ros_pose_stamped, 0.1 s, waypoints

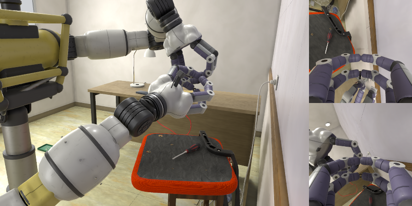R 769 144 1103, 39 91 15, 82 -27 -50, 0, tips 29 -12 210, 29 11 210, -29 15 211, -29 -16 211. L 777 235 1100, 53 13 -84, 84 -21 50, 0, tips 29 13 210, 29 -10 210, -29 -15 211, -29 13 211. Camera 888 -740 1274, -30 91 -28, 95 32 1
right_pose: {position: {x: 0.7694, y: 0.1440, z: 1.1026}, orientation: {x: -0.618, y: -0.203, z: -0.504, w: 0.567}}
right_gripper: {position: 0.0000}
right_thumb: {thumb_x: 0.0295, thumb_y: -0.0124, thumb_z: 0.2101}
right_index: {index_x: 0.0295, index_y: 0.0105, index_z: 0.2102}
right_middle: {middle_x: -0.0295, middle_y: 0.0154, middle_z: 0.2114}
right_ring: {ring_x: -0.0295, ring_y: -0.0157, ring_z: 0.2112}
left_pose: {position: {x: 0.7765, y: 0.2353, z: 1.0996}, orientation: {x: 0.735, y: 0.616, z: 0.255, w: 0.128}}
left_gripper: {position: 0.0000}
left_thumb: {thumb_x: 0.0295, thumb_y: 0.0126, thumb_z: 0.2104}
left_index: {index_x: 0.0295, index_y: -0.0101, index_z: 0.2103}
left_middle: {middle_x: -0.0295, middle_y: -0.0148, middle_z: 0.2109}
left_ring: {ring_x: -0.0295, ring_y: 0.0135, ring_z: 0.2108}

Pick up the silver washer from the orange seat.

right_pose: {position: {x: 0.7675, y: 0.1355, z: 1.1217}, orientation: {x: -0.587, y: -0.190, z: -0.518, w: 0.593}}
right_thumb: {thumb_x: 0.0295, thumb_y: -0.0120, thumb_z: 0.2101}
right_index: {index_x: 0.0295, index_y: 0.0089, index_z: 0.2093}
right_middle: {middle_x: -0.0295, middle_y: 0.0115, middle_z: 0.2096}
right_ring: {ring_x: -0.0295, ring_y: -0.0111, ring_z: 0.2096}
left_pose: {position: {x: 0.7751, y: 0.2290, z: 1.0994}, orientation: {x: 0.735, y: 0.616, z: 0.253, w: 0.129}}
left_thumb: {thumb_x: 0.0295, thumb_y: 0.0123, thumb_z: 0.2096}
left_index: {index_x: 0.0295, index_y: -0.0080, index_z: 0.2093}
left_middle: {middle_x: -0.0295, middle_y: -0.0110, middle_z: 0.2093}
left_ring: {ring_x: -0.0295, ring_y: 0.0097, ring_z: 0.2089}
